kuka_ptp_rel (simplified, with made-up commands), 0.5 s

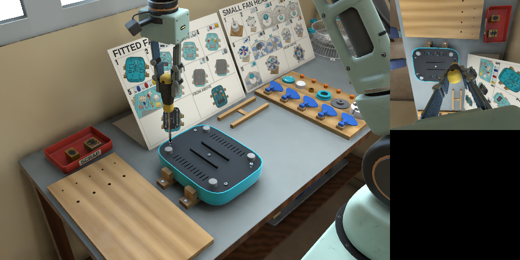R joints 3 33 -4 84 2 63 -111, 581 -52 1022, 0 0 -100, 97 24 0, 31. Torso joints 371. Base. Camera -25 461 1469, 57 -57 -59, -71 -70 -1

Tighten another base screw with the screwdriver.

PTP_REL {A1 -9.43, A2 0.68, A3 -13.56, A4 0.51, A5 8.47, A6 0.31, A7 53.62}
GRIP(22.1)
